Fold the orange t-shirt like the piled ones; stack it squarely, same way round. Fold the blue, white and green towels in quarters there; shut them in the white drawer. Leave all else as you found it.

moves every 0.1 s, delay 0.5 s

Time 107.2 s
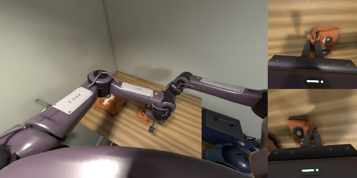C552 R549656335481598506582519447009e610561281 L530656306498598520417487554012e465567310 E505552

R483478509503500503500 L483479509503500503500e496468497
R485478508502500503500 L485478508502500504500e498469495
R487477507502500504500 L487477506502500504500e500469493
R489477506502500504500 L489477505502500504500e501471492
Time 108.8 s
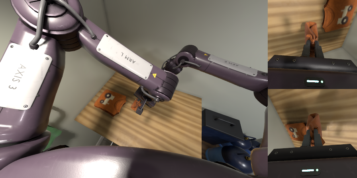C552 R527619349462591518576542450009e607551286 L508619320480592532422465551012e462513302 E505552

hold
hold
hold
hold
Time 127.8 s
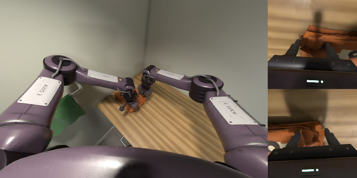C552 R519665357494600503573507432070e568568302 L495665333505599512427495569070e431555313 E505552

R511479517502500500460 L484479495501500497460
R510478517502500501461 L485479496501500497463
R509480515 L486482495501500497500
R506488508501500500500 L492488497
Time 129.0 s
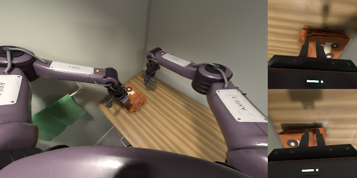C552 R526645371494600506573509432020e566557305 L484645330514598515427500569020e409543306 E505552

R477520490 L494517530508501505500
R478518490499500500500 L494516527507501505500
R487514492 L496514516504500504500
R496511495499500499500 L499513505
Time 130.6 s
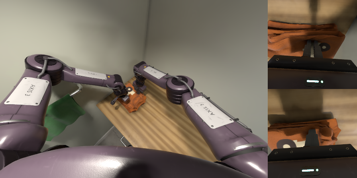C552 R510665365497600502573504431000e544569303 L479665352502595531429479568008e421553311 E505552

R509499492
R510499491
R510499491
R510500492
R509500492
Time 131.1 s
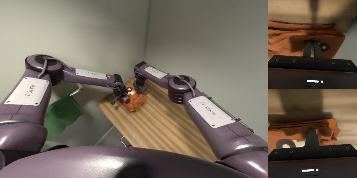C552 R510665365497600502573504432000e546569303 L479665352502595531429480568008e421553311 E505552

R509500492
R509500492
R509500492
R506500494
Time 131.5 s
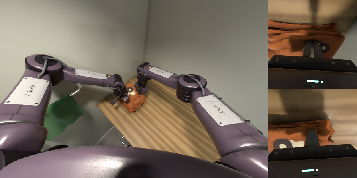C552 R514665362496600502573504431000e554568304 L479665352502595531429480568008e421553311 E505552

hold
hold
hold
hold
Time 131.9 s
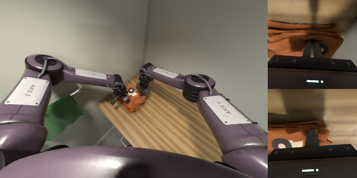C552 R517665359496600502573504431000e561568304 L479665352502595531429480568008e421553311 E505552

R502493499500500501500
R501485500501500502500
R500481501503500503500
R497482502503500503500
R490489508504500505500
R483496515506500508500
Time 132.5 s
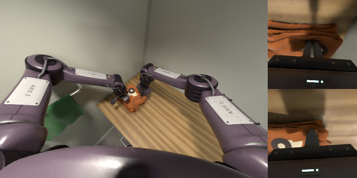C552 R518665358496600502573504431000e564568304 L479665352502595531429480568008e421553311 E505552

R480500518506500508500
R480500518506499508500
R480499518507499509500
R481499518507500509500
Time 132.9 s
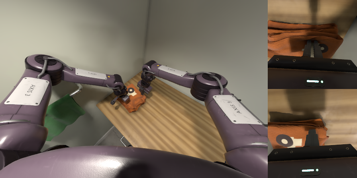C552 R517658359493600505572509431000e569565303 L478665352502595531429479568008e420553311 E505552

R481499518507500509500
R482500516507500508500
R489504510505500505500
R496509503
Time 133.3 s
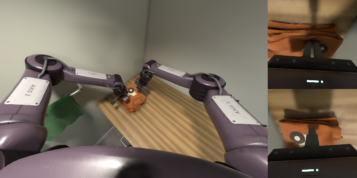C552 R509657367481597513571523433000e568567303 L479665352502595531429479568008e421553311 E505552

R499511500
R499511500
R499511500
R500511500
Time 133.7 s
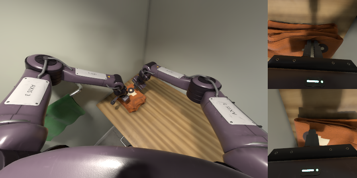C552 R500657375468592523567539437000e566570303 L479665352502595531429479568008e421553311 E505552

R500506500
R501502499500500500500
hold
hold
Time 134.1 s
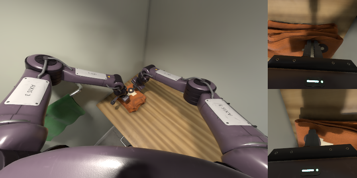C552 R499662376467591525566541437000e564572302 L479665352502595531429479568008e421553311 E505552

hold
R499501500
R497501502
R496501503
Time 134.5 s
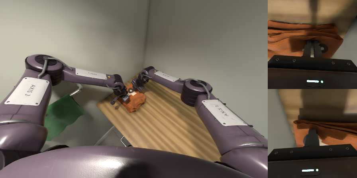C552 R499664377467591524566541438000e562574302 L479665353502595531429479568008e421553312 E505552

R495501502
R495501502
R495501502
R495501502
R495500502
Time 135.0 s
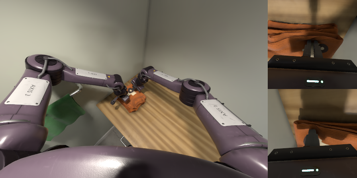C552 R498664378467591524566541437000e560574302 L479665353502595531429479568008e421553312 E505552

R494500502
R496499502500500500500
R500491500499500499500
R504481498498500498500
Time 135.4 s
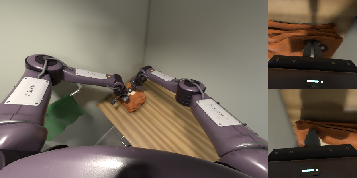C552 R496664379467591524566541437000e555574303 L479665353502595531429479568008e421553312 E505552

R507476498497500497500
R510476496496500496500
R519477493496500495500
R530480491496501493500
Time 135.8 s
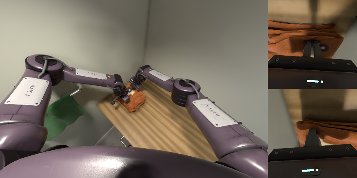C552 R494664381467591524567540437000e551573302 L479665353502595531429479568008e421553311 E505552

R535481490495501492500e511482503
R534481489495500492500
R534481490495500492500
R532483490495501492500
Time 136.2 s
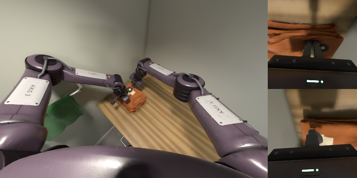C552 R497654380472594519569534436000e552568304 L479665352502595531429480568008e421553311 E505552

R519489493
R507496497499500498500
hold
hold
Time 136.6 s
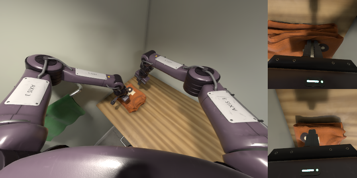C552 R514645376485598512572519433000e561558305 L479665352502595531429479568008e421553311 E505552

hold
hold
R507498491499502499510 L501493497500499499500e500495500
R513497483498505499500 L502483495499499499500
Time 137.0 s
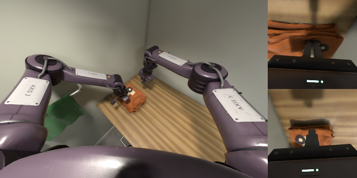C552 R519642375490599510572514432000e562556305 L478665352502595531429479568008e420553311 E505552

R515496480497506499500e518493498 L503478493499500499500
R516497479497506498517e514489498 L504477490498501499508
R517496477498508498500e518486498 L506480482498505499500
R519497474498510499507e524488495 L508484473497509500515
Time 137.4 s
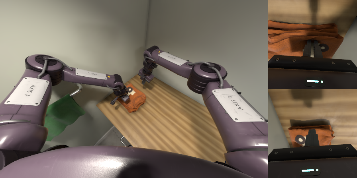C552 R519642374490599509572513432000e562556305 L479665352502595531429480568008e421553311 E505552

R520497474498511499500e522490493 L510486470496510500500e501494500
R521498474498511499507e521492493 L511487470496511500521e501492499
R521498474497511499500e520494492 L511486469497511500500e500492499
R520497474497511499507e518491492 L511485469497511501508e502493500
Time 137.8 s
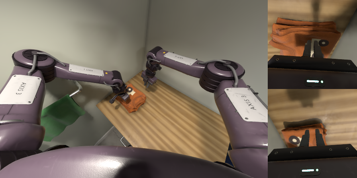C552 R526641366494600506565509425017e571553304 L480656348504596529429483569008e418548310 E505552

R519497473498511498500e518493491 L510487469496511501500e502493500
R519497474498511498507e518493490 L510487470496510500507e503492500
R520498474498511499500e518495489 L509486469497510500500
R518497476498510499500e517495489 L509487471497510500500
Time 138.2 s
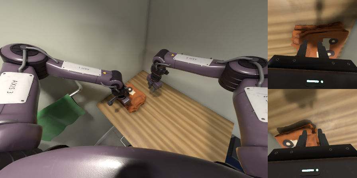C552 R534640355496600505552506415031e583548300 L484649336509597523442487580030e416543309 E505552

R511498485498506499500e507495495 L506492482498506501500
R503499495499502500500 L502498494499502501500
hold
hold
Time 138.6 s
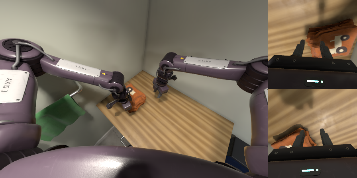C552 R543639344499600502536502407045e593544295 L489644322511598516456491589045e416539309 E505552

hold
hold
hold
R499499499 L500499498
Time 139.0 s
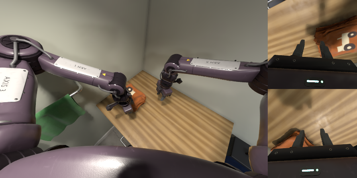C552 R547638339500600500529500404045e598542292 L491641317511599513463492592045e418537309 E505552

hold
hold
hold
hold
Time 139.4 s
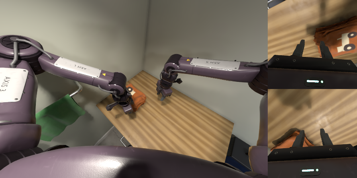C552 R547638339500600500529500404045e598542292 L491641316511599512463493592045e418537309 E505552

B497502503
B488506511
B476513522
B465519532
R494495494501500499500 B456524540
